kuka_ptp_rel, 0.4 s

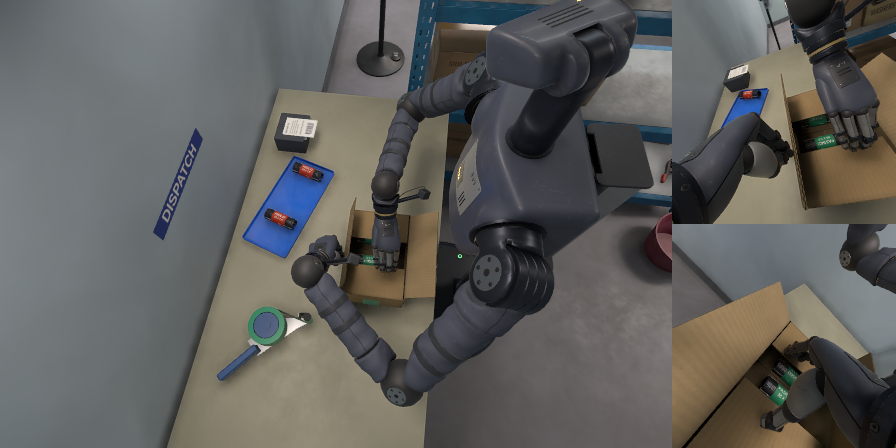R joints 29 29 -72 123 49 -67 -19, 257 32 111, 0 0 -100, -14 99 0, 96, tips 16 -9 122, 21 106 124, 4 105 126, -13 107 122, -28 102 103. L joints 30 33 -38 109 75 -88 -25, 393 96 171, -29 3 -96, -17 98 8, 0, tips 11 -48 121, 20 -49 125, 2 -50 125, -12 -51 122, -28 -53 110. Torso joints 775. Base. Camera 303 437 1164, 11 -41 -91, -99 -11 -7

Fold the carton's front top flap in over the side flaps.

R: PTP_REL {A1 0.10, A2 -0.09, A3 0.05, A4 -0.26, A5 0.22, A6 0.02, A7 -0.12}
L: PTP_REL {A1 -15.31, A2 7.08, A3 -0.42, A4 12.44, A5 -14.75, A6 16.39, A7 -4.86}
